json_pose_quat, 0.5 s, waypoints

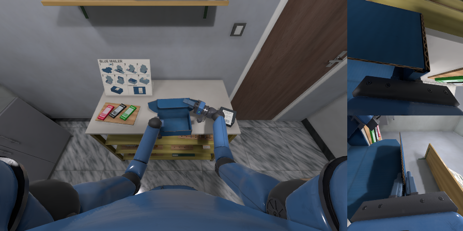R 636 -74 1019, 44 89 9, -19 -1 98, 11. L 593 113 827, 54 3 -84, -5 100 0, 13. Base. Head 0 55. Camera 101 0 1628, 57 0 -82, 0 -100 0
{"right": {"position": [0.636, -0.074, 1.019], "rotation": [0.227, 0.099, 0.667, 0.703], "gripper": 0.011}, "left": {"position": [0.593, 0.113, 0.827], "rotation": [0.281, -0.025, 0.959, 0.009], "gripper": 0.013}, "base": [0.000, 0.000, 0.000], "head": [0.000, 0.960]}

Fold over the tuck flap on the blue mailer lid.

{"right": {"position": [0.636, -0.074, 1.027], "rotation": [0.098, 0.227, 0.705, 0.665], "gripper": 0.045}, "left": {"position": [0.594, 0.114, 0.825], "rotation": [0.277, -0.024, 0.960, 0.009], "gripper": 0.009}, "head": [0.001, 0.960]}
